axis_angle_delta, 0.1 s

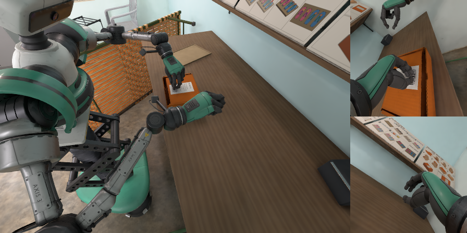R 566 -217 983, 76 12 -63, 63 9 77, 16, tips 15 31 124, 23 62 125, 6 63 125, -10 40 66, -21 39 59. L 484 53 896, 4 -11 -99, -34 93 -12, 4, tips 15 -38 124, 24 -57 125, 6 -57 125, -10 -40 66, -21 -39 60. Base. Camera 354 -552 1369, 13 65 -75, 97 -25 -4

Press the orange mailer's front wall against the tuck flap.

right position: 0.2 0.0 -0.1; rotation: 0.18 0.98 0.01 0.1; gripper: 1.7; thumb: 0.0 0.0 0.0; index: 0.0 0.0 0.0; middle: 0.0 0.0 0.0; ring: 0.0 0.0 0.0; little: 0.1 0.0 0.0
left position: -0.3 -0.2 -1.6; rotation: 0.70 0.65 -0.30 1.9; gripper: 0.8; thumb: 0.0 0.3 0.2; index: 0.0 0.0 0.0; middle: 0.0 0.1 0.0; little: 0.0 0.0 -0.1
base: 0.0 0.0 0.0
